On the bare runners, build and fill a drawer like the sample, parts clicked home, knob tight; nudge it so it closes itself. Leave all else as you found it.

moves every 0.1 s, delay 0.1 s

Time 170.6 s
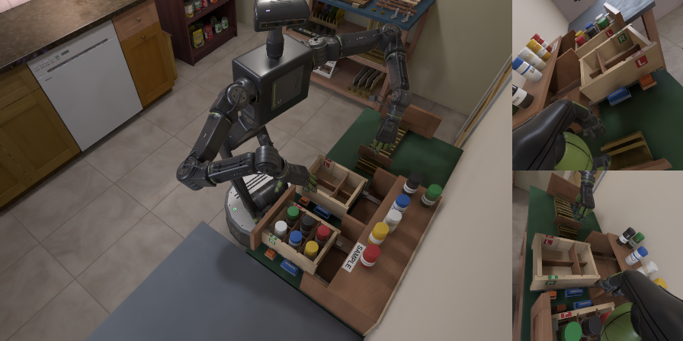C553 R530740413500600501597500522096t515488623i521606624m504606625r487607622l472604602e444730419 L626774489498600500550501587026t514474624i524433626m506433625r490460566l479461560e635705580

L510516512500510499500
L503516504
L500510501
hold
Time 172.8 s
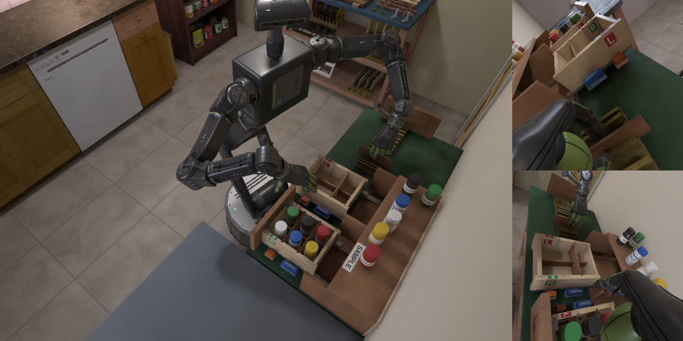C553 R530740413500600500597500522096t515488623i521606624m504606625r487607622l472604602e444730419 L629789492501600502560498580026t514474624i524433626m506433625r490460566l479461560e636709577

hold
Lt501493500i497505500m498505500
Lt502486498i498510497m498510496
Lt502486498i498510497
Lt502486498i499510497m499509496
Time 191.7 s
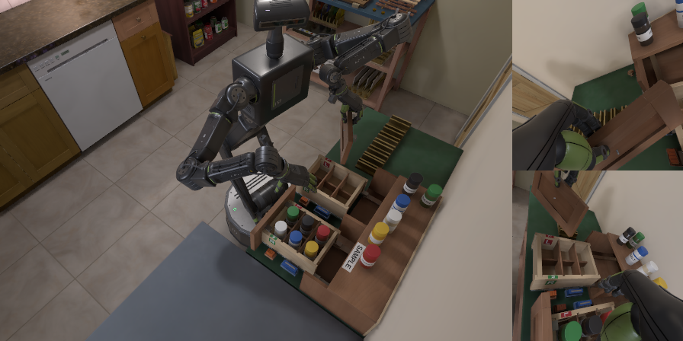C553 R529741413500600500597500522096t515488623i521606624m504606625r487607622l472604602e444730419 L583741491500600501403500525013t517462625i522434625m503434628r490460566l479461560e621668532

L450496474499517501500e470493458
L452496474499516501500e470495462
L453496475500516501500e470498466
L454498476500516501500e470500468
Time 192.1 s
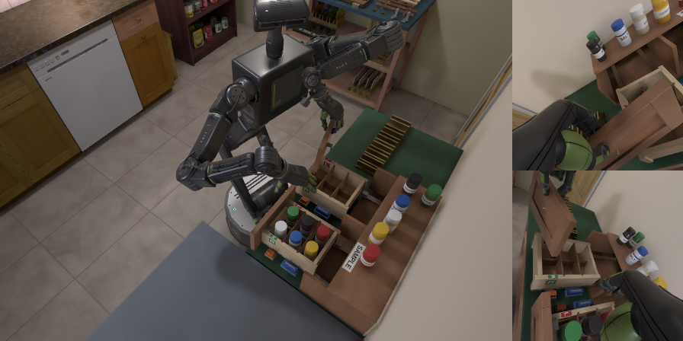C553 R529741413500600501597500522096t515488623i521606624m504606625r487607622l472604602e444730419 L562740479499600501412499548013t517462625i522434625m503434628r490460566l479461560e607665515

L457504478499515501500e471504470
L462511480499514501500e476517469
L471521485499511501500e486533469
L482529491499507501500e495545472
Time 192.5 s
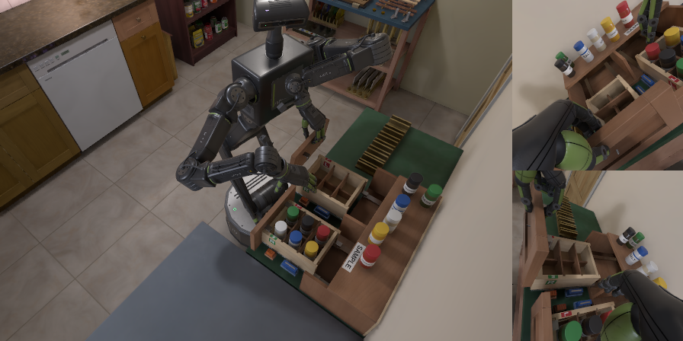C553 R529741413500600501597500522096t515488623i521606624m504606625r487607622l472604602e444730419 L545746470499600501424498565013t517462625i522434625m503434628r490460566l479461560e597672501

L492535496e500550477
L498536500e502551483
L500529502500500500500e502545489
L500520503e501534494
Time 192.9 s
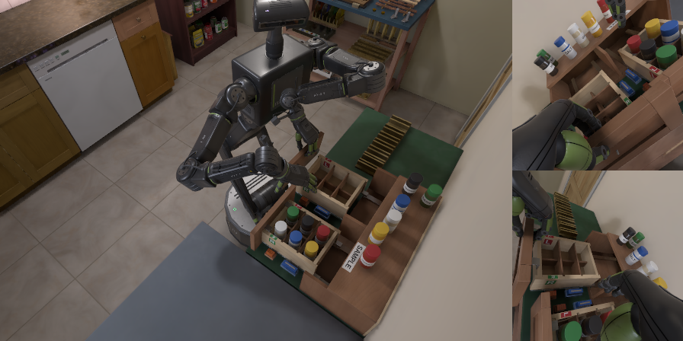C553 R529741413500600501597500522096t515488623i521606624m504606625r487607622l472604602e444730419 L543761469498600501425498566013t517462625i522434625m503434628r490460566l479461560e598693494

L500509502e502518498
L500502502e499507499
hold
hold
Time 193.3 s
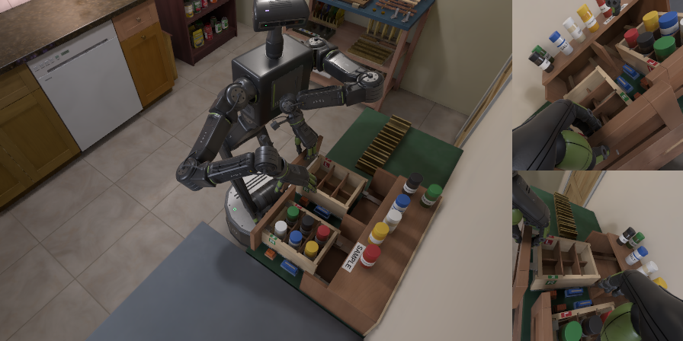C553 R529740413500600501597500522096t515488623i521606624m504606625r487607622l472604602e444730419 L543764469498600501425498566013t517462625i522434625m503434628r490460566l479461560e599698493

hold
hold
L501497502
hold
hold
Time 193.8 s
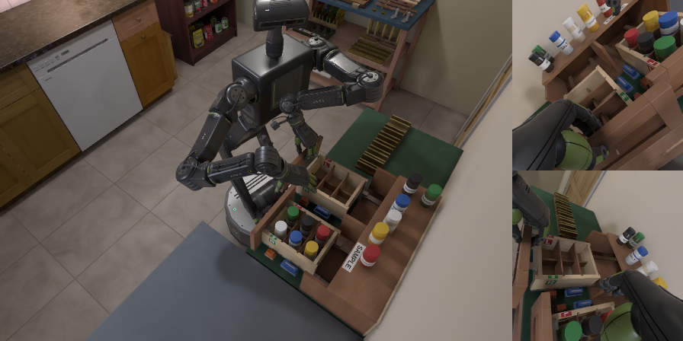C553 R529741413500600501597500522096t515488623i521606624m504606625r487607622l472604602e444730419 L543764469498600501425498566013t517462625i522434625m503434628r490460566l479461560e599698493

hold
L504500499501499495500e496506497
L507502496503498492500e494514495
L509504493503498493500e497519497
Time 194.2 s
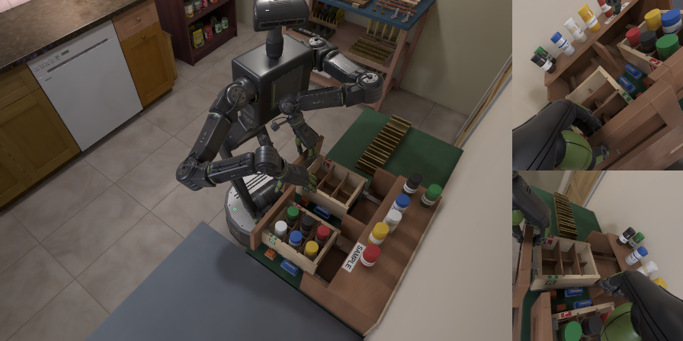C553 R529741413500600501597500522096t515488623i521606624m504606625r487607622l472604602e444730419 L545764468504600503424501565013t517462625i522434625m503434628r490460566l479461560e598701492

L510504493502498495500e503519500
L507505497
L502504500
L499503500
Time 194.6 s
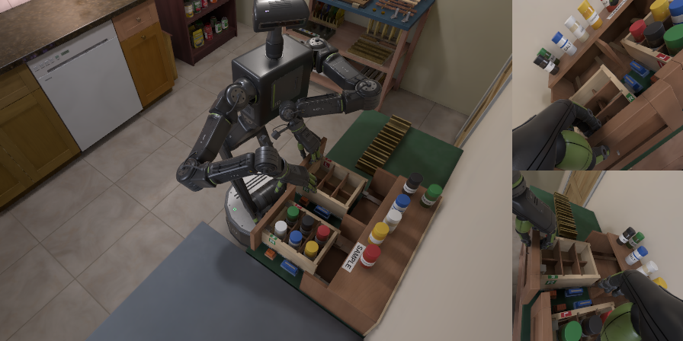C553 R529741413500600501597500522096t515488623i521606624m504606625r487607622l472604602e445730419 L548767466508600506423503564013t517462625i522434625m503435628r490460566l479461560e598707492

L499501498
L499500499499500500500
L500501501498500501500e502509502
L502502502497500502500e507515504
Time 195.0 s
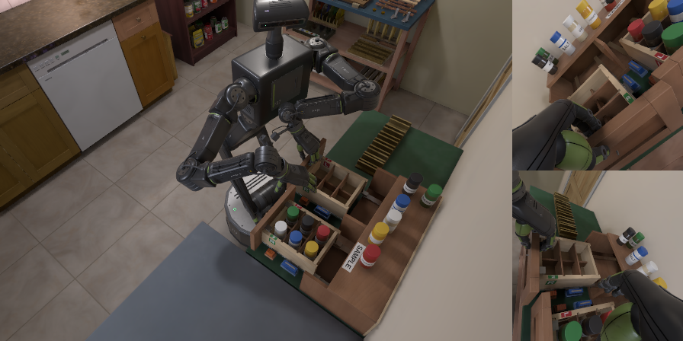C553 R529741413500600501597500522096t515488623i521606624m504606625r487607622l472604602e444730419 L547768465508600505423503564013t517462625i522434625m503435628r490460566l479461560e598709492

L503502503496500503500e507513505
L502501503
hold
hold
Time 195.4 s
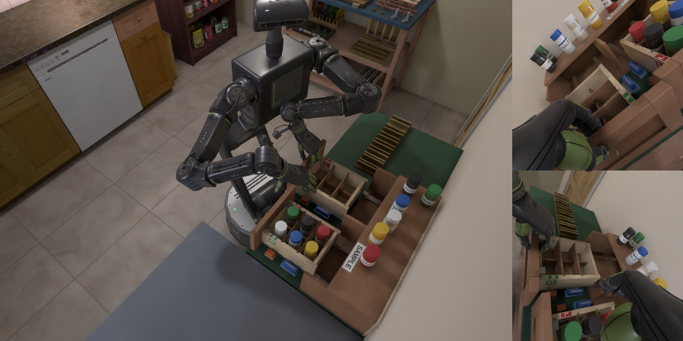C553 R529741413500600501597500522096t515488623i521606624m504606625r487607622l472604602e444730419 L547769466505600502424503564013t517462625i522434625m503435628r490460566l479461560e600712493

L501502501e501507501
L501505502e499512501
L501507502e498514501
L500508502e499514501
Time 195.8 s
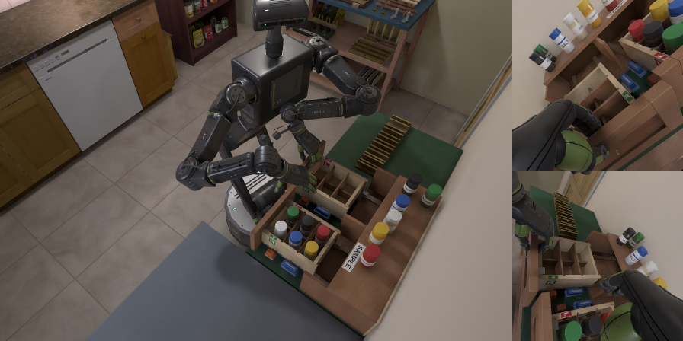C553 R529741413500600501597500522096t515488623i521606624m504606625r487607622l472604602e444730419 L547771466505600501423503564013t517462625i522434625m503435628r490460566l479461560e600716494

L500507502
L500510502
hold
hold
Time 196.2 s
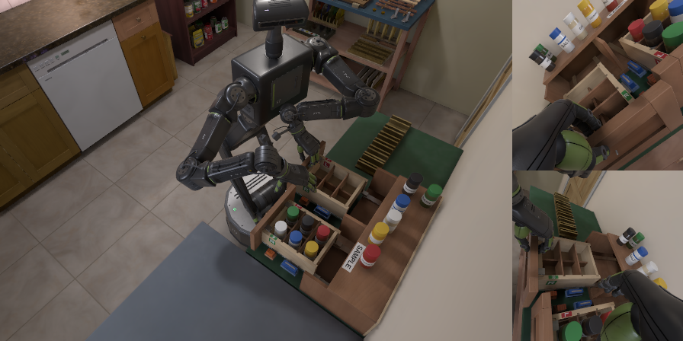C553 R529740413500600500597500522096t515488623i521606624m504606625r487607622l472604602e445730419 L547772466506600500423504564012t517462625i522434625m503435628r490460566l479461560e600718494

L501507502
L501504502
L501501502
L501500502
L500499502
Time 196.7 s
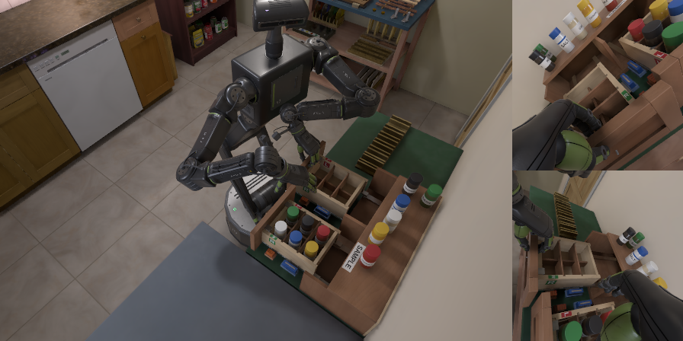C553 R529741413500600501598500522096t515488623i521606624m504606625r487607622l472604602e445730419 L547771466505600501423503564013t517462625i522434625m503435628r490460566l479461560e600718494

hold
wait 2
Lt497503498i500493500m500498500
Lt496516498i500490499m500496500
Lt497514498m500496500
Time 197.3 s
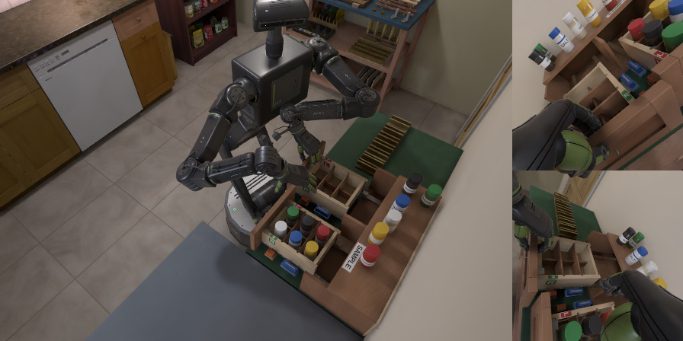C553 R529741413500600501597500522096t515488623i521606624m504606625r487607622l472604602e444730419 L547771466505600501423503564016t517463624i522432625m503433629r490460566l479461560e600718494

Lt497519498
L500501502t498509500i500502501m500500499
Lt498501501i499505501m500500498
Lt498496502
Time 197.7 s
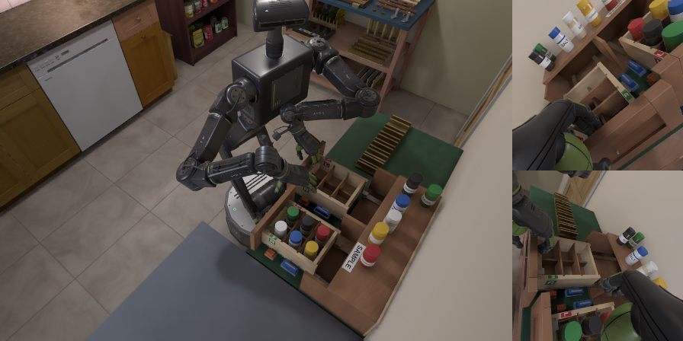C553 R529741413500600501597500522096t515488623i521606624m504606625r487607622l472604602e444730419 L547772466505600501423503564038t513481623i522426624m503431628r490460566l479461560e600718494

Lt499495501i499503501m501499498
hold
hold
hold
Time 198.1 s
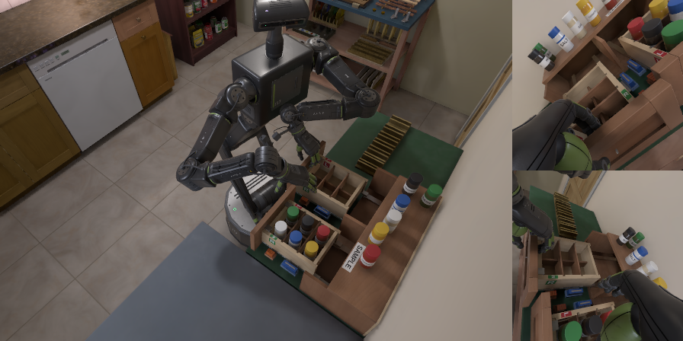C553 R529741413500600501597500522096t515488623i521606624m504606625r487607622l472604602e444730419 L547772466505600501423503564031t512476624i521430626m504430625r490460566l479461560e600718494

L501491501t503509501i503492500m502491500e501490499
L502482501e502483499
L510475499500501500500e509477504
Re500499500 L521473496500503500500t501503500e520469512
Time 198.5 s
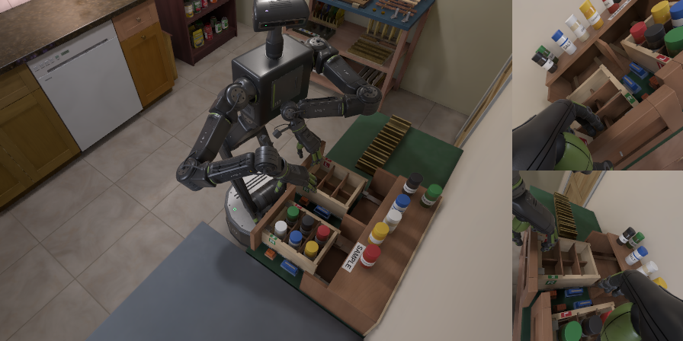C553 R529741413500600501597500522096t515488623i521606624m504606625r487607622l472604602e444730419 L549766466505600501424503565047t514484625i524422626m506422626r490460566l479461560e602712495

L537478493500504501500e530458524
L547485490500505501500e537460534
L552488489500506501500e538472541
L552489489500506501500
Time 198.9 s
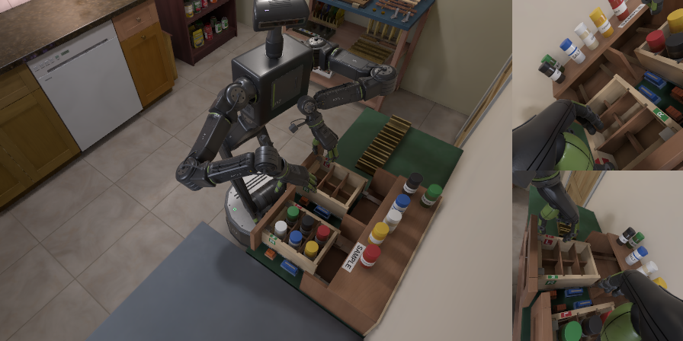C553 R529741413500600501597500522096t515488623i521606624m504606625r487607622l472604602e444730419 L567759461504600501429502570048t515485625i524422626m506421626r490460566l479461560e617697508

L552489489499506500500
L551490489499506500500
L552491490500506501500
L552492490500506501500
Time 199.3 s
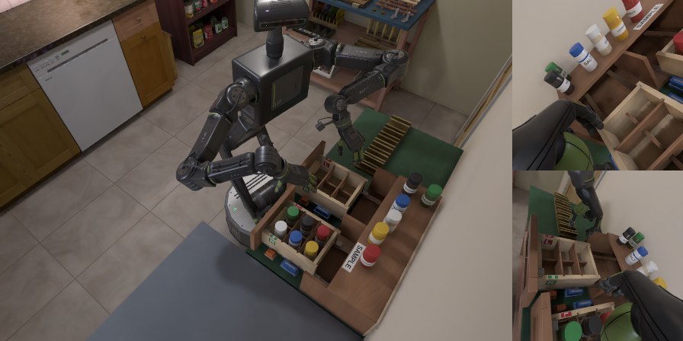C553 R529741413500600501597500522096t515488623i521606624m504606625r487607622l472604602e444730419 L589754456503600501435501576048t515485625i524422626m506421626r490460566l479461560e629696527

L552494489499507500500
L552496489499507500500
L553497489500506500500
L552498489500506501500
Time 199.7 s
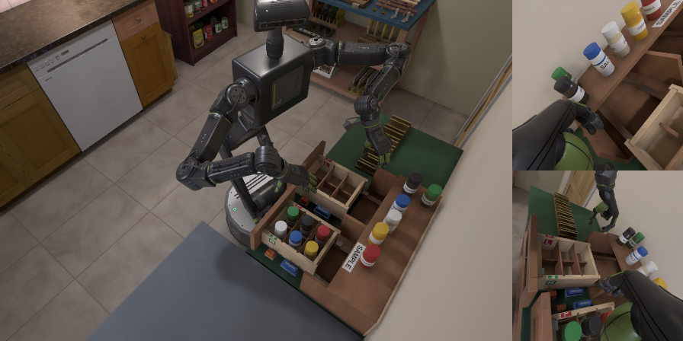C553 R529740413500600501597500522096t515488623i521606624m504606625r487607622l472604602e444730419 L612753451502600500443501582048t515485625i524422626m506421626r490460566l479461560e634698539

L552499489499506501500
L552500490499506500500
L551503490500506500500e501504502
L549505490500506500500
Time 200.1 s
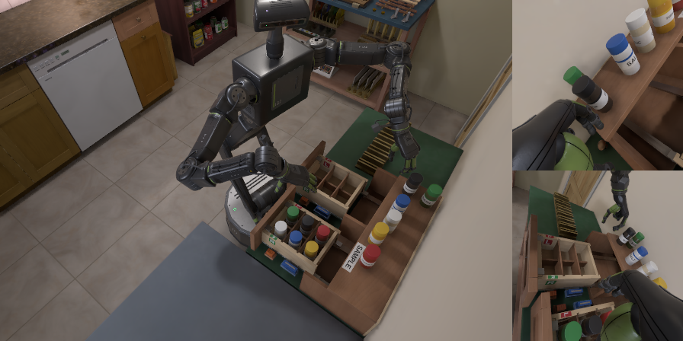C553 R529740413500600501597500522096t515488623i521606624m504606625r487607622l472604602e444730419 L634753446501600500451500587048t515485625i524422626m506421626r490460566l479461560e635701543

L547508490499506500500
L544513491499506500500
L539520493499505500500
L532525494499504500500
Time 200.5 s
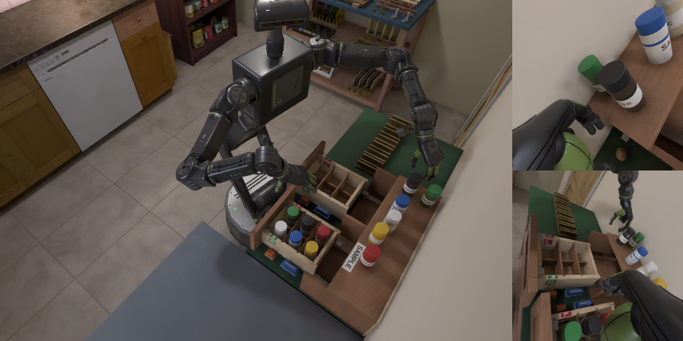C553 R529741413500600500597500522096t515488623i521606624m504606625r487607622l472604602e444730419 L654759441500600500458500591048t515485625i524422626m506421626r490460566l479461560e635706540

L523531496500503500500
L514535497
L506536499e496518490
L501537501e496517493
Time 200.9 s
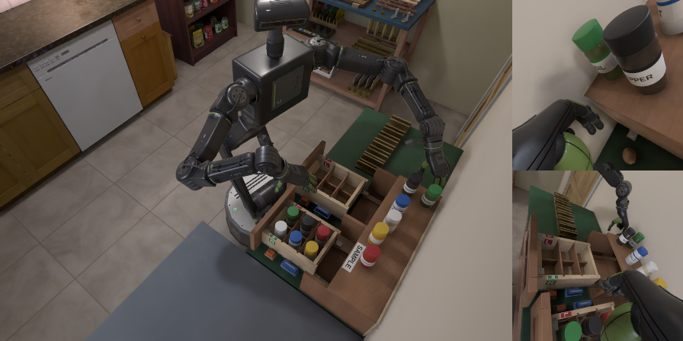C553 R529741413500600500597500522096t515488623i521606624m504606625r487607622l472604602e444730419 L661774439500600500461500592048t515485625i524422626m506421626r490460566l479461560e633714535

L500537502e495518495
L500535502e495518493
L499529501
L499520501
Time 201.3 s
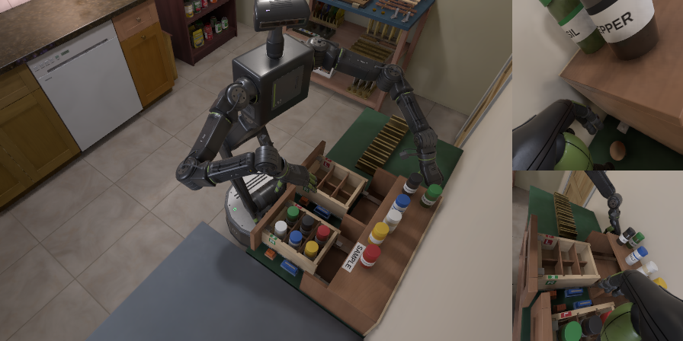C553 R529741413500600501597500522096t515488623i521606624m504606625r487607622l472604602e444730419 L661789439500600500460500592048t515485625i524422626m506421626r490460566l479461560e631721533

L499509501
hold
hold
L500498502500501500500
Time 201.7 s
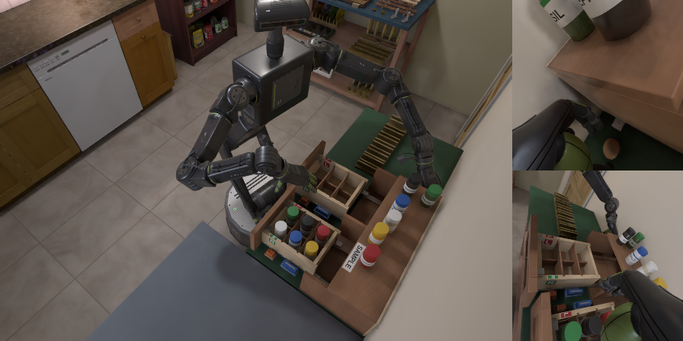C553 R529740413500600501597500522096t515488623i521606624m504606625r487607622l472604602e444730419 L661792439500600500460500592048t515485625i524422626m506421626r490460566l479461560e631723532

hold
L500501502
L498505502499500500500
L498509502
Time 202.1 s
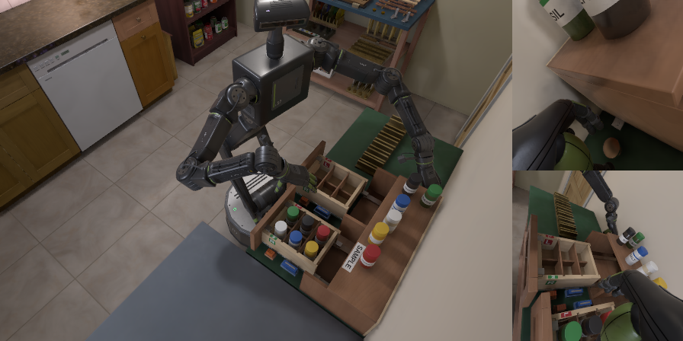C553 R529741413500600501597500522096t515488623i521606624m504606625r487607622l472604602e444730419 L661793439500600499461501592048t515485625i524422626m506421626r490460566l479461560e631723533

L498513502
L499513501
L499510501
L499506502
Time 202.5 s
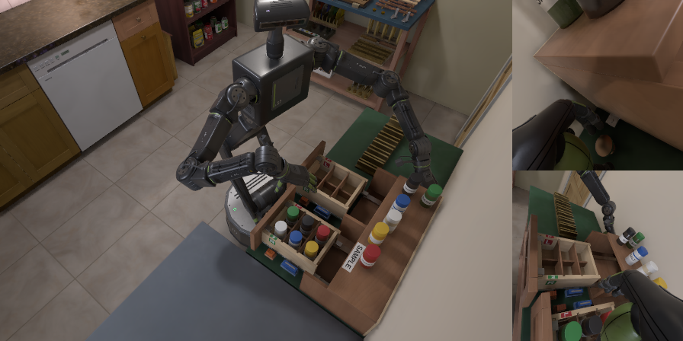C553 R529741413500600501597500522096t515488623i521606624m504606625r487607622l472604602e444730419 L661798439500600499461501592048t515485625i524422626m506421626r490460566l479461560e630727532

hold
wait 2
L500499501
Lt502490500i497505500m498504500
Lt500492501i499503501m498503501
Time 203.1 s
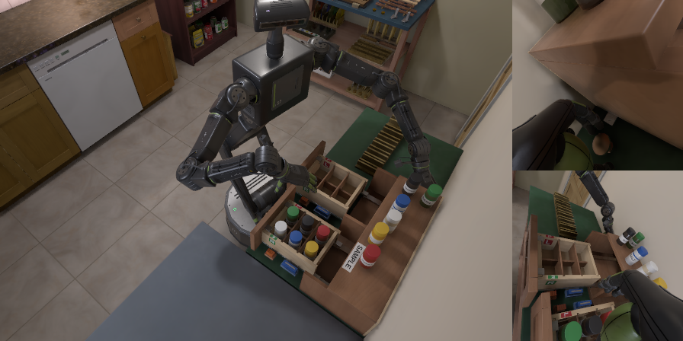C553 R529741413500600501597500522096t515488623i521606624m504606625r487607622l472604602e444730419 L661799439500600499461501592048t515485625i524422626m506421626r490460566l479461560e630727532

Lt501488499i500507499m498506498
Lt501488499i501507499m499506498
Lt502488498m499506498
Lt501488498i499506499m500505499
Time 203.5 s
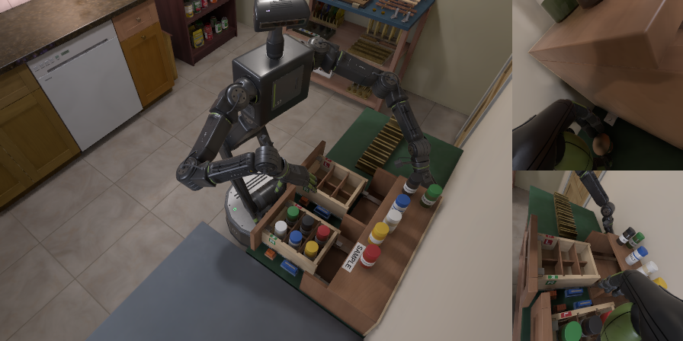C553 R529741413500600501597500522096t515488623i521606624m504606625r487607622l472604602e444730419 L661799439500600499461501592028t516471625i523430625m504428624r490460566l479461560e630727532

Lt501488498i499506499m500505499
Lt500488498m500505499
Lt499488497m500506498
Lm500505498
